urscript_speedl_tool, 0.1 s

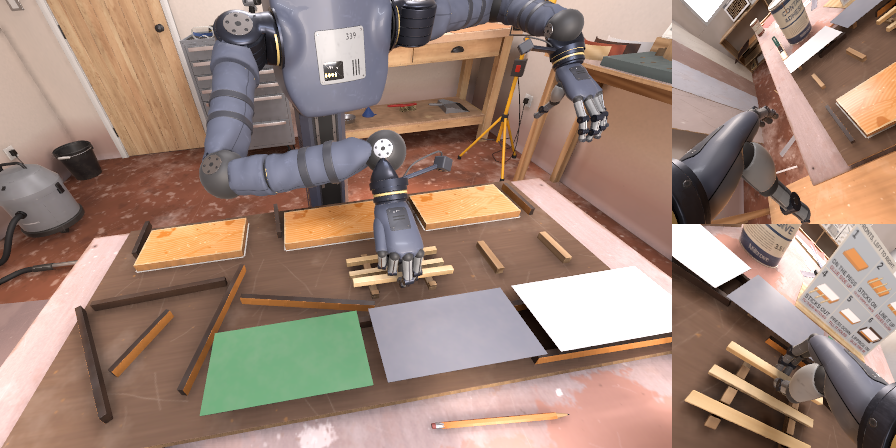R 97 432 381, 0 100 0, 14 0 -99, 7, tips 15 37 124, 23 59 126, 6 59 125, -9 40 61, -21 39 56. L 519 318 719, 0 100 0, -19 0 98, 96, tips 15 29 113, 21 -122 114, 4 -123 115, -13 -124 111, -28 -117 92. Base. Camera 482, -4 63 78, 100 6 0

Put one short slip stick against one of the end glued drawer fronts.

speedl(in_tool([0.106, -0.049, -0.049, 0.00, 0.01, -0.55]), a=5) # right
rq_move(255) # right
set_thumb([0.000, 0.001, -0.009]) # right
set_index([0.000, 0.000, 0.000]) # right
set_middle([0.000, 0.000, 0.000]) # right
set_ring([0.000, 0.000, 0.000]) # right
set_little([0.000, 0.000, 0.000]) # right
speedl(in_tool([0.000, 0.000, 0.000, 0.00, 0.00, 0.00]), a=5) # left
rq_move(0) # left
set_thumb([0.000, 0.000, 0.000]) # left
set_index([0.000, 0.000, 0.000]) # left
set_middle([0.000, 0.000, 0.000]) # left
set_ring([0.000, 0.000, 0.000]) # left
set_little([0.000, 0.000, 0.000]) # left
set_base([0.000, 0.000, 0.00])
